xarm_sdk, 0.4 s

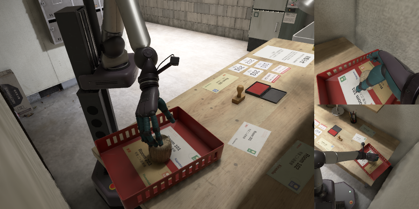R 315 -510 125, 39 -22 -89, -36 -93 7, 96, tips 15 -11 123, 21 104 125, 4 104 125, -13 105 122, -28 103 103. Camera 346 -985 554, -8 82 -57, 100 4 -8
arm.set_servo_cartesian([315.1, -510.2, 124.6, 175.5, -26.4, -18.8])
arm.set_gripper_position(850)
arm.move_thumb(15.2, -10.8, 123.5)
arm.move_index(21.5, 103.9, 124.7)
arm.move_middle(3.9, 104.1, 125.2)
arm.move_ring(-12.6, 105.1, 121.6)
arm.move_little(-28.0, 103.4, 102.8)

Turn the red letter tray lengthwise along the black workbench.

arm.set_servo_cartesian([361.0, -526.2, 138.2, 176.1, -27.4, 1.6])
arm.move_thumb(15.7, -10.7, 123.3)
arm.move_index(21.4, 104.3, 125.3)
arm.move_middle(3.9, 104.3, 125.2)
arm.move_ring(-12.5, 105.0, 122.1)
arm.move_little(-27.9, 103.2, 102.4)
